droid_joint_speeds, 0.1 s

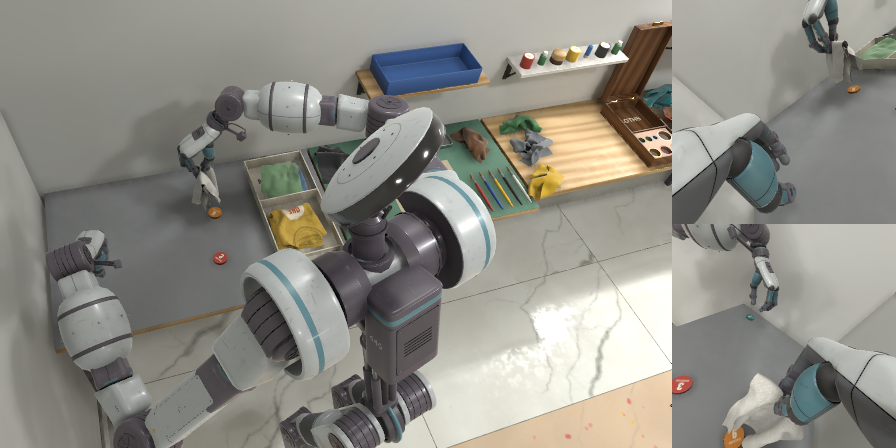R joints 90 28 -83 79 96 -54 -34, 770 36 199, 0 1 -100, 21 98 1, 0, tips 22 44 154, 29 63 155, 5 58 153. L joints 22 36 7 108 51 -75 -16, 641 403 142, 7 -3 -100, -92 39 -8, 30, tips 21 -33 153, 30 -83 155, 6 -83 154. Torso joints 524. Base. Camera -381 511 1531, 45 -42 -78, -58 -81 10

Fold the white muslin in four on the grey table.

[-0.02, 0.15, 0.02, -0.07, 0.12, 0.02, -0.17, 1.00, 0.000, 0.000, 0.000, 0.000, 0.000, 0.000, 0.000, 0.000, 0.000, -0.01, 0.00, 0.00, -0.01, 0.00, 0.00, 0.00, 0.75, 0.000, 0.000, 0.000, 0.000, 0.000, 0.000, 0.000, 0.000, 0.000, 0.002, 0.000, 0.000, 0.00]
